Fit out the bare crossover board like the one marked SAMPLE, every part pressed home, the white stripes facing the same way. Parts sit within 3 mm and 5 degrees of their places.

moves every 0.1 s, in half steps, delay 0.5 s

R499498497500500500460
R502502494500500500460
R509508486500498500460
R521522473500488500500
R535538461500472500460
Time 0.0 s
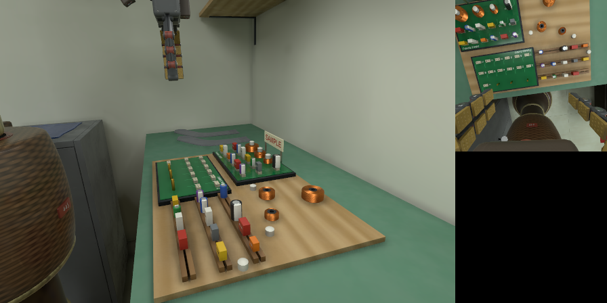C519 R468505398499600500518500402132e382379383

R544550453500456500460
R547550450501442498460
R545546451501434498460
R540544454501430498460
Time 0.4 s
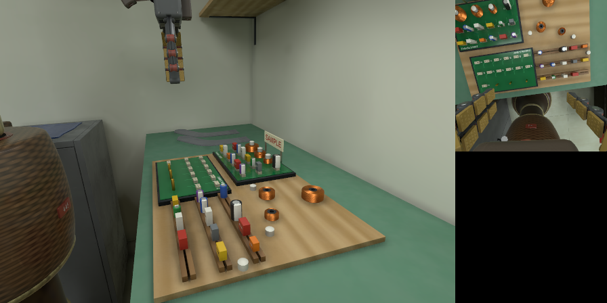C519 R469506396499600500519500402125e383379383

R542546454499430497460
R541548456499432497463
R541548456499432497500
R540550458501430498500
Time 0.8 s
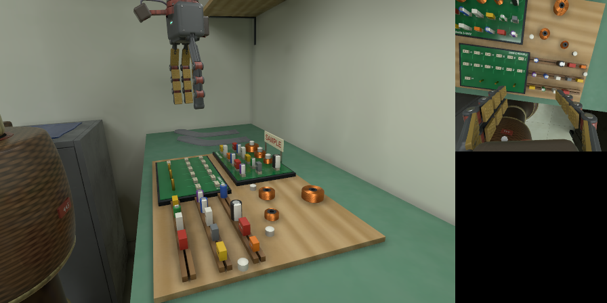C519 R479516387499600500550501413089e394383382

R538552459501430498500
R535556461499432497500
R532560464499432497500
R529566467498434499500
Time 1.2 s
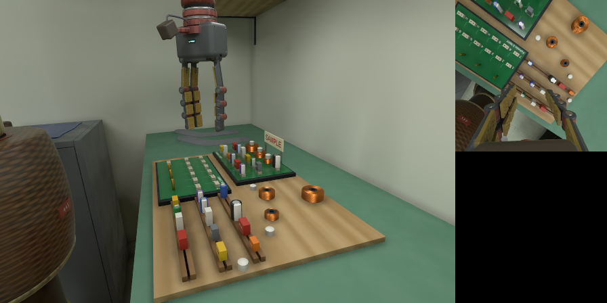C519 R488526379499600500584501446053e406389379

R522570476498444499500
R515572486501462498500
R506560494501480498500
R499544497
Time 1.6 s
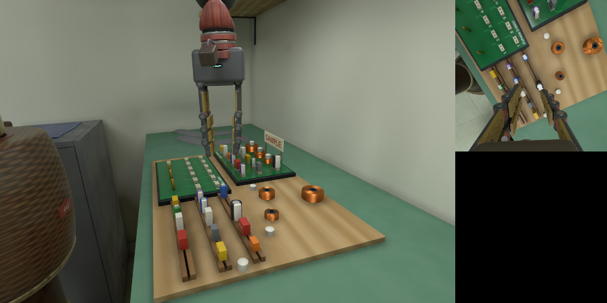C519 R496538370499600501600501492039e417397375

R497522501499498497500
hold
hold
R498496499
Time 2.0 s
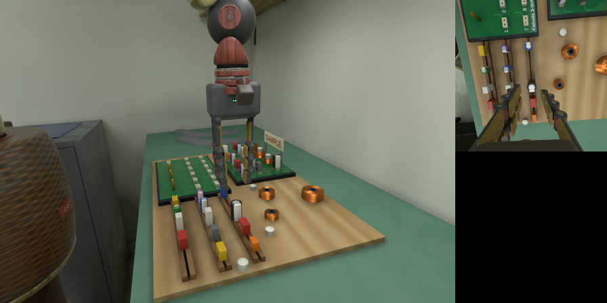C519 R500552366499600501597501526039e427406372

hold
hold
hold
R497494501
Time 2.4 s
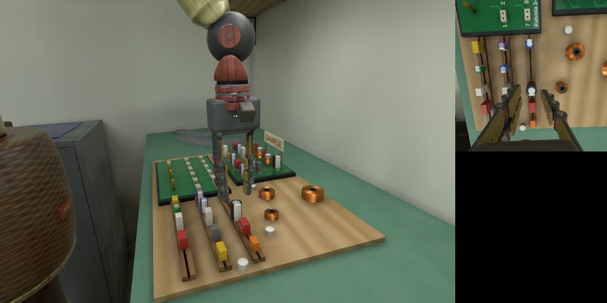C519 R500557366499600500596501528039e430410372

hold
R497494501
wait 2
R497506501
R497518501
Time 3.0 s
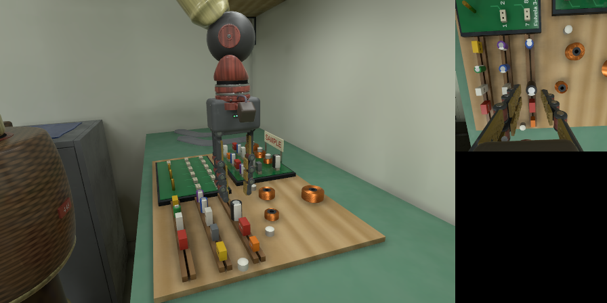C519 R500557366499600500596501528039e430410372

R497540501
R499552502
R497550501
R497532501500500500469
R498514499
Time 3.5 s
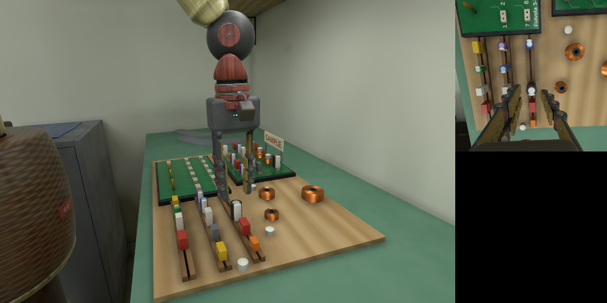C519 R500557366499600500596500528039e430410372

R498504499
hold
R497498501
hold
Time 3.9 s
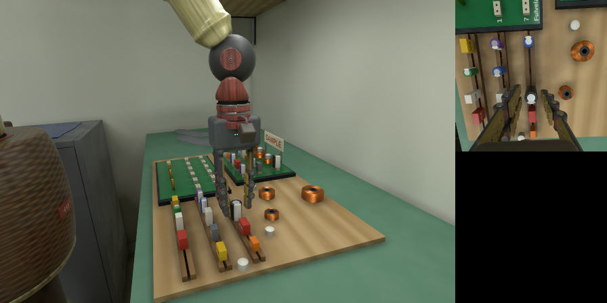C519 R500567366499600500596501528039e435416372

hold
hold
hold
R498496499
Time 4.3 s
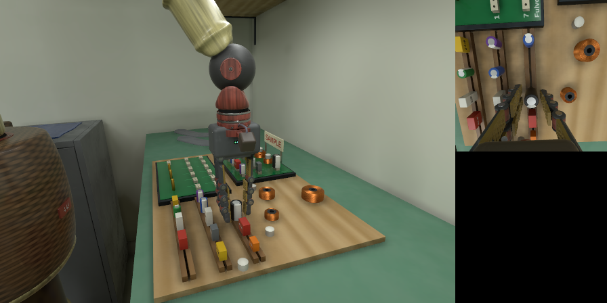C519 R500569366499600500596501528032e436417371

R498492499
R498478499
R497462503
R491448510501502498500
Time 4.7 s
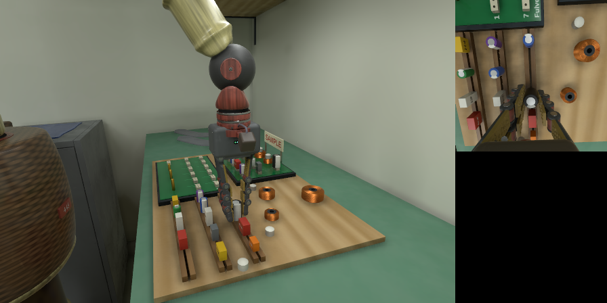C519 R500569366499600500596501528023e436417371

R485442522500506500500
R469450547500520500500
R458462568500540500500
R448478578500562500500
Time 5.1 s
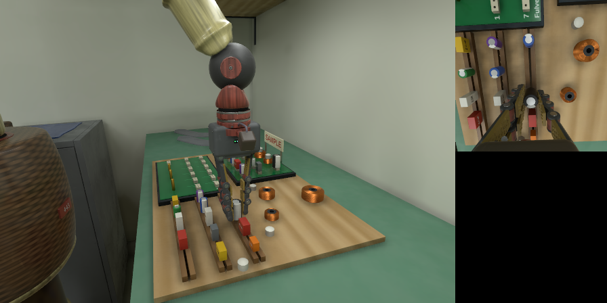C519 R500568366499600500596501528023e435416371

R448484578502578501500
R450492572502588501500
R453496569502590501500
R456498568502590501500
